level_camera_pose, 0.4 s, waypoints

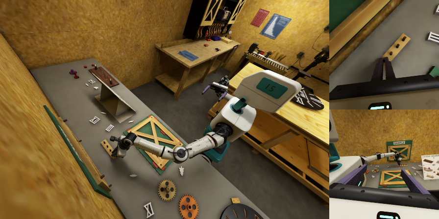R 498 543 692, -64 16 -75, -72 21 66, 128. L -181 890 305, -45 89 -5, -11 0 99, 9. Base. Camera 930, 16 74 66, 98 -21 0
R625636423436516425428521566128 L455723326455589495489500599009 B500500500

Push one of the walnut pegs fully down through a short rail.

L459712326455589494487500599000
